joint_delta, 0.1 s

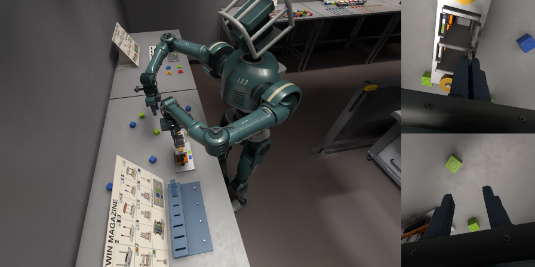R joints 102 63 -112 111 -88 78 81, 418 -299 169, -1 0 -100, -57 -82 1, 40. L joints 86 4 -93 88 86 -87 -26, 409 -63 163, 0 2 -100, 94 -35 -1, 3. Torso joints 500. Base. Camera 626 581 919, -34 -58 -74, -86 51 -1

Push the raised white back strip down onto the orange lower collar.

L504490495495498491506497 B500500500
